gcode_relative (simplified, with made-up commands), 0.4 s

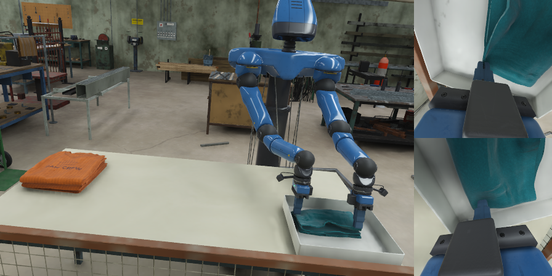R 692 9 32, 15 -1 -99, 99 0 15, 0. L 792 215 58, 25 0 -97, -97 0 -25, 3. Base. Camera 1818 -335 736, -94 -4 -35, -7 100 6

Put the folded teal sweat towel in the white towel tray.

T2 G91 G1 X2.0 Y-0.2 Z-0.1 A0.0 B-0.3 C0.0 S4.3
